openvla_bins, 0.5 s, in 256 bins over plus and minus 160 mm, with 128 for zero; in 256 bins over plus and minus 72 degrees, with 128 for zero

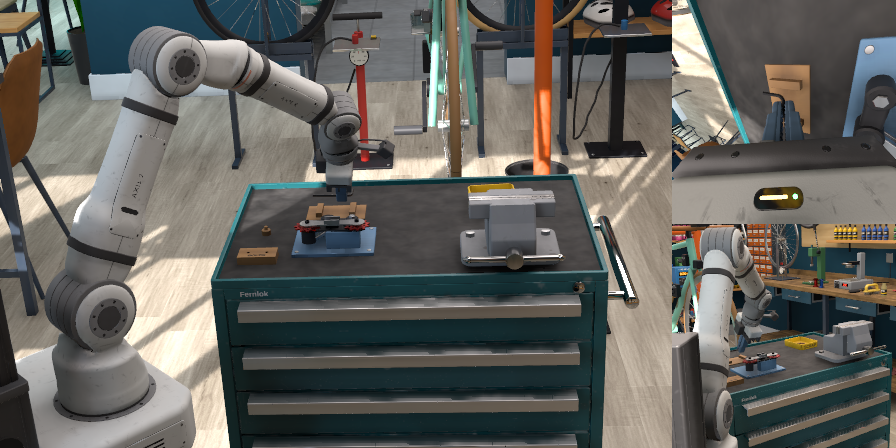R 11 -59 2166, 3 60 80, -6 80 -59, 3. Base. Camera 856, -6 -92 -40

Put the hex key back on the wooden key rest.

128 132 131 128 128 128 0 128 128 128
